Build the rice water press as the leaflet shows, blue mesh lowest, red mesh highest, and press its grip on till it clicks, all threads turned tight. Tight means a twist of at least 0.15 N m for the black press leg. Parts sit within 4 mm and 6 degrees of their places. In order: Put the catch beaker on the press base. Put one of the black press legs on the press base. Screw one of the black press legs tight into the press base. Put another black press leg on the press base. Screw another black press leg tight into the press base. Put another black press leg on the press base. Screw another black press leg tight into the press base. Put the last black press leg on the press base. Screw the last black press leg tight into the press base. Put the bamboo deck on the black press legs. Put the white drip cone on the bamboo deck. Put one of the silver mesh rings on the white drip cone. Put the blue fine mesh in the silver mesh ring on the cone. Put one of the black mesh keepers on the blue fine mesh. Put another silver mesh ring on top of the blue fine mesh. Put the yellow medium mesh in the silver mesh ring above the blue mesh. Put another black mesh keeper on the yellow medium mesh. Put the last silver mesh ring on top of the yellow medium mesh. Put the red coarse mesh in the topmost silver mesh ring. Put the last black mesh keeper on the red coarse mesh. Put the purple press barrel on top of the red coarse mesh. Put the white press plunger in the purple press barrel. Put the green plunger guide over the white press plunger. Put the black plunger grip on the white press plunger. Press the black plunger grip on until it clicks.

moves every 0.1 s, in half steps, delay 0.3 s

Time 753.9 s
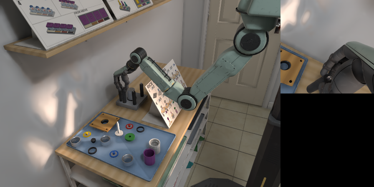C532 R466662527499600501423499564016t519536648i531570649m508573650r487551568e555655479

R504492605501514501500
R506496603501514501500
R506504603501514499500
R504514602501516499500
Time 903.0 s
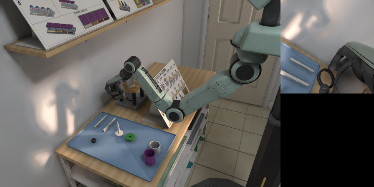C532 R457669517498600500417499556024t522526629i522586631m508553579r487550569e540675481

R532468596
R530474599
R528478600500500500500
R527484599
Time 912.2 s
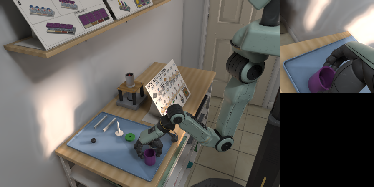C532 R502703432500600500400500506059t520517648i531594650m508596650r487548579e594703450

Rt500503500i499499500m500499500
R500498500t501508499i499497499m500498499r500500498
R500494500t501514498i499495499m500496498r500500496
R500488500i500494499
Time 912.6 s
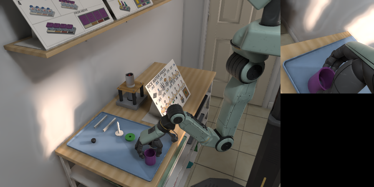C532 R502703432500600500400500506054t519517649i531590650m508590650r487548579e594703450

R500484500t500513499i500493500m500493499r500500496
R500482500r500500497
R500488500i499493499r500500497
Rr500501497
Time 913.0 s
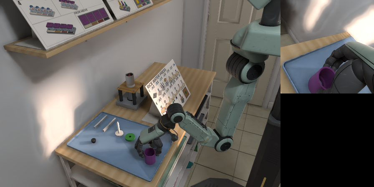C532 R501701432500600500400500506051t520520648i531590650m508591650r487548576e593703450

hold
Rr500501497
R497496500
R482480507500500503500t501514498r500501497
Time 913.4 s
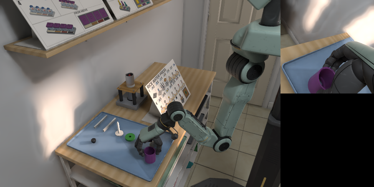C532 R501699432500600500400500506051t519520649i531589650m509590650r487549572e591702450

R462464516501500504500
R440458528500500506500
R426456539502500507500r500501499
R421456549500502508500
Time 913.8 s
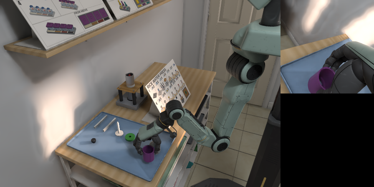C532 R499696433499600500400499506051t519520649i531589650m509590650r487550568e589702449

R424456555500504508500
R429456559502506510500
R433454563502508510500
R442454569500508508500
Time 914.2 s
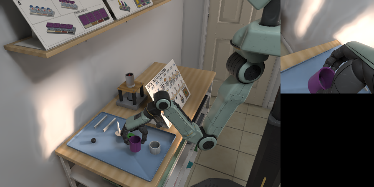C532 R482687442494600500400494506051t519520649i531589650m509590650r487551567e573698449

R447452574502508507500
R453452580502510507500
R459452583502510507500
R467454585501510504500
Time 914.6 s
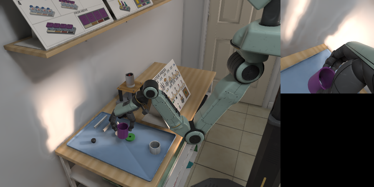C532 R468677456488599501401488512051t519520649i531589650m509590650r487551567e559692454

R474454587501510504500
R481454591500510503500
R486454592501508501500
R493456593501508501500
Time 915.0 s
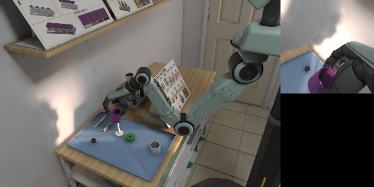C532 R459666475485599502403485519051t519520649i531589650m509590650r487551567e547685463

R497458595500506500500
R504462596501504499500
R508464597501504499500
R513466599500504497500
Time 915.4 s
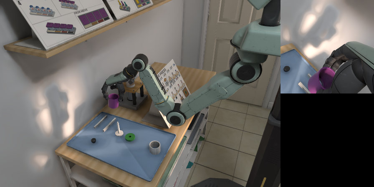C532 R456656496485599503404484525051t519520649i531589650m509590650r487551567e540677474

R517468597
R520470597500498497500
R523474600499496496500
R525478600500496494500t502513498
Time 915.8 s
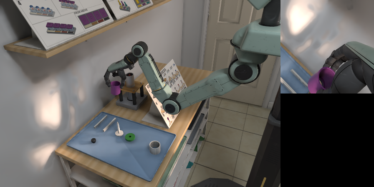C532 R458649518487599504405486527051t519520649i531589650m509590650r487551567e537669488

R528482597500494494500
R531486597498490493500
R531490597498488493500
R532496596498486493500
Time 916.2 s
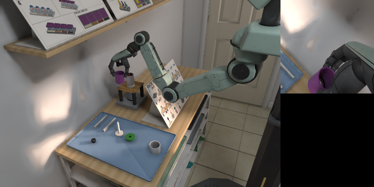C532 R463643540491600502403490524051t519520649i531589650m509590650r487551567e538660503

R532502590500484492500
R525506572500484494500
R518510548501488496500
R509508523501494499500
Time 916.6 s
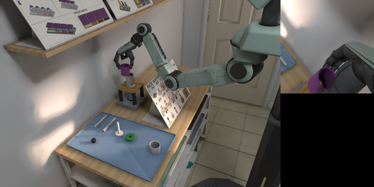C532 R470642561497600500401497514051t520520649i531590650m509590650r487551567e543650518

R501502504500498500500
R500498500
hold
hold
